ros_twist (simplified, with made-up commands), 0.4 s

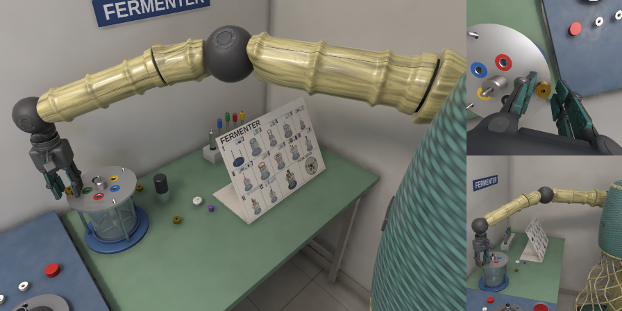R 960 136 206, 0 -1 -100, 74 67 0, 37. Base. Camera 208 408 784, 46 -66 -59, -83 -56 -2

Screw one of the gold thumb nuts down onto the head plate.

twist: {linear: {x: 0.001, y: 0.001, z: -0.001}, angular: {x: 0.01, y: 0.02, z: 1.97}}
gripper: {position: 0.037}
cmd_vel: {linear: {x: 0.000, y: 0.000}, angular: {z: 0.000}}
